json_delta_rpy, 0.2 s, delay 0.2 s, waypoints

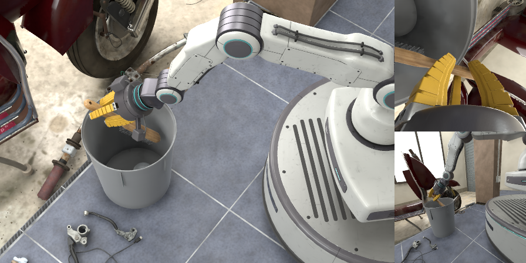R 686 -188 301, 71 -21 -67, 68 47 56, 31. Camera 580 711 1687, -8 -51 -86, -99 13 1

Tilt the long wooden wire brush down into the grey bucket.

{"arm": {"position": {"x": -2.2, "y": -0.6, "z": -81.3}, "rotation": {"roll": -0.4, "pitch": -0.2, "yaw": 0.6}, "grip": 0.15}}
